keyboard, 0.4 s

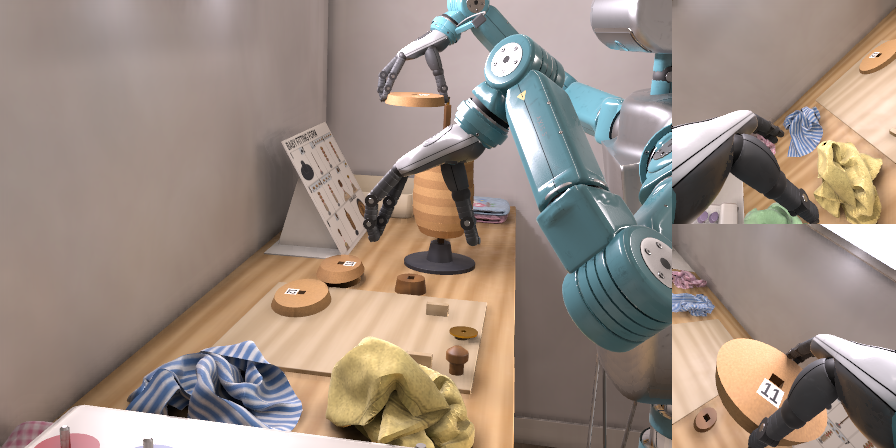R 160 126 1612, -2 98 -18, -99 -4 -10, 96, tips 15 -15 122, 21 108 123, 5 108 125. L 112 237 939, 0 100 0, 98 0 -22, 96, tips 15 12 123, 21 -106 124, 4 -106 125. Base. Camera 1289, 1 24 97, 100 -2 0

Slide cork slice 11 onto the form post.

R> d53 r20 w75 q1 x3
